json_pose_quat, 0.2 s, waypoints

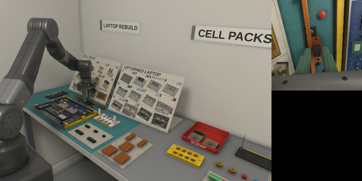R 621 261 32, 0 0 -100, -100 0 0, 23. Base. Camera -94 -727 553, 73 59 -35, 64 -77 3
{"arm": {"position": [0.621, 0.261, 0.032], "rotation": [0.000, -0.707, 0.708, 0.001], "gripper": 0.023}, "base": [0.000, 0.000, 0.000]}

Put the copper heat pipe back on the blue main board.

{"arm": {"position": [0.621, 0.261, 0.031], "rotation": [0.001, -0.710, 0.704, 0.001]}}
